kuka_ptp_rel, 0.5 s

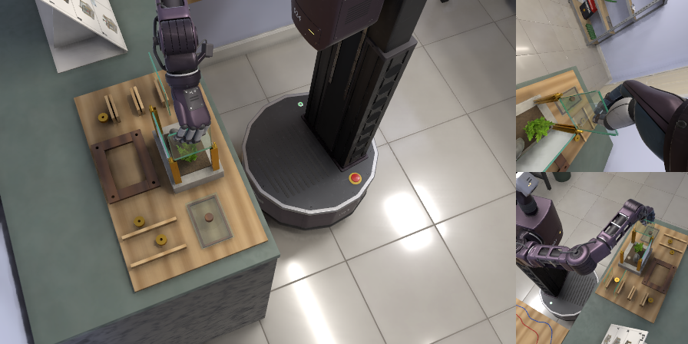R joints 110 6 -91 76 106 -57 -29, 518 162 1106, 35 -3 -94, -6 100 -6, 0, tips 13 34 104, 18 46 105, 3 44 105, -11 41 103, -23 42 92. Torso joints 633. Base. Camera 690 669 2066, -23 -34 -91, -85 52 2

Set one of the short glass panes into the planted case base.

PTP_REL {A1 -1.04, A2 0.23, A3 -0.54, A4 0.91, A5 -1.15, A6 1.02, A7 0.53}
SET_ring({ring_x 0.3, ring_y -1.5, ring_z -0.5})
